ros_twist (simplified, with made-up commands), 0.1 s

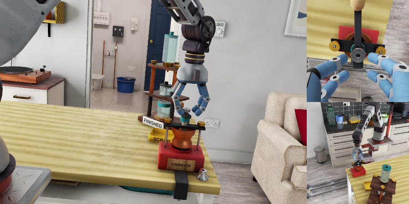R 621 -453 209, 0 -1 -100, 16 -99 1, 35, tips 18 -25 147, 18 26 147, -18 26 147, -18 -25 147. Base. Camera -230 -342 454, 96 0 -26, 3 -100 10

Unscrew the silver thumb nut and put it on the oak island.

twist: {linear: {x: 0.005, y: 0.082, z: -0.001}, angular: {x: 0.00, y: 0.00, z: 0.00}}
gripper: {position: 0.035}
thumb: {thumb_x: 0.000, thumb_y: 0.000, thumb_z: 0.000}
index: {index_x: 0.000, index_y: 0.000, index_z: 0.000}
middle: {middle_x: 0.000, middle_y: 0.000, middle_z: 0.000}
ring: {ring_x: 0.000, ring_y: 0.000, ring_z: 0.000}
cmd_vel: {linear: {x: 0.000, y: 0.000}, angular: {z: 0.00}}
